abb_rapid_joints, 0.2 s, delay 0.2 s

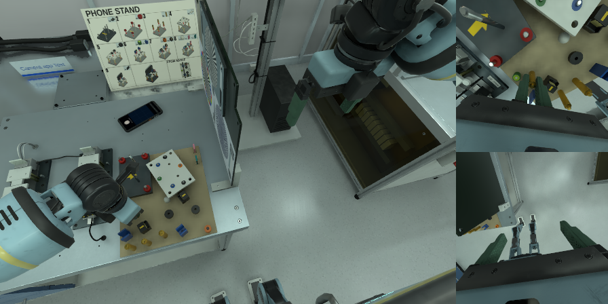R joints 108 39 -64 111 -75 115 -104, 393 -179 349, 0 0 -100, 0 -100 0, 110. L joints 84 56 -90 113 74 -79 6, 408 270 46, 1 -1 -100, -79 -61 0, 14. Torso joints 493. Base. Camera 195 80 655, 46 -18 -87, -30 -95 4
T_ROB_R: MoveAbsJ [108.1,38.7,-64.2,111.0,-75.4,115.1,-103.7], vmax, fine, tool0;
T_ROB_R: g_MoveTo 110.0;
T_ROB_L: MoveAbsJ [84.5,56.2,-89.8,112.9,73.9,-79.3,5.6], vmax, fine, tool0;
T_ROB_L: g_MoveTo 14.0;
Set_torso [492.6];
Set_base [0.0,0.0,0.0];

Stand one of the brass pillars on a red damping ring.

T_ROB_L: MoveAbsJ [86.2,56.3,-88.6,113.8,75.9,-81.6,5.6], vmax, fine, tool0;
T_ROB_L: g_MoveTo 7.7;
Set_base [0.0,0.1,0.0];
